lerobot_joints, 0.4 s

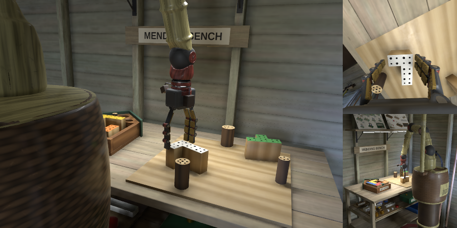R joints 14 26 44 89 1 21 97, 527 -125 937, 0 0 -100, 93 -37 0, 92. Torso joints 417. Base. Camera -205 -421 1240, 88 39 -26, 41 -91 3
{"j1.pos": 14.3, "j2.pos": 25.8, "j3.pos": 43.9, "j4.pos": 89.4, "j5.pos": 0.5, "j6.pos": 20.7, "j7.pos": 97.1, "grip.pos": 70, "t1.pos": 417.2, "forward.pos": 0.0, "left.pos": 0.0, "turn_left.pos": 0.0}

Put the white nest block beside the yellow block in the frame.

{"j1.pos": 14.3, "j2.pos": 26.9, "j3.pos": 44.4, "j4.pos": 88.8, "j5.pos": 0.6, "j6.pos": 19.4, "j7.pos": 97.0, "grip.pos": 70, "t1.pos": 417.3, "forward.pos": -0.1, "left.pos": 0.0, "turn_left.pos": 0.0}
